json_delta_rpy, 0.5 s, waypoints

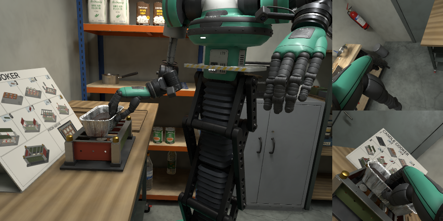R 415 -142 985, 37 -34 -86, 73 -47 50, 0, tips 17 40 124, 22 57 126, 3 51 125, -12 48 121, -27 52 110. L 392 336 1115, 0 1 -100, -100 1 0, 96, tips 15 12 123, 21 -106 124, 4 -106 125, -13 -107 122, -28 -104 102. Base. Camera 852 445 1191, -74 -63 -24, -66 75 3

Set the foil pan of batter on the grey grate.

{"right": {"position": {"x": -0.2, "y": 0.2, "z": -0.4}, "grip": 0.33, "thumb": {"thumb_x": -1.5, "thumb_y": -16.6, "thumb_z": 0.0}, "index": {"index_x": -1.0, "index_y": 14.1, "index_z": -0.9}, "middle": {"middle_x": 1.0, "middle_y": 18.8, "middle_z": -0.1}, "ring": {"ring_x": -0.6, "ring_y": 20.9, "ring_z": 0.5}, "little": {"little_x": 0.0, "little_y": 19.2, "little_z": -0.4}}, "left": {"position": {"x": 0.1, "y": 0.1, "z": 0.0}, "rotation": {"roll": -0.1, "pitch": 0.0, "yaw": 0.0}}, "base": {"forward": 0.2, "left": 0.0, "turn_left": 0.0}}
